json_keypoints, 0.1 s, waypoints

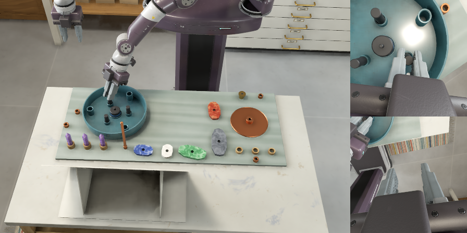R 266 -489 1031, 0 0 -100, 0 -100 0, 42. L 352 -372 819, 33 -32 -89, -70 -72 0, 15. Base. Camera 1348 -105 1972, -62 -1 -79, -3 100 2
{"right": {"points": [266.2, -488.8, 1150.8, 266.1, -458.4, 1030.7, 266.1, -520.1, 1030.9]}, "left": {"points": [312.5, -333.0, 925.1, 340.4, -384.4, 818.9, 364.5, -359.6, 818.9]}, "base": [0.0, 0.0, 0.000]}

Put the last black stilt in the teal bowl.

{"right": {"points": [265.0, -487.8, 1151.0, 265.7, -457.7, 1030.8, 265.7, -519.4, 1031.2]}, "left": {"points": [313.4, -333.6, 921.7, 345.3, -379.3, 814.9, 359.6, -364.7, 814.9]}}
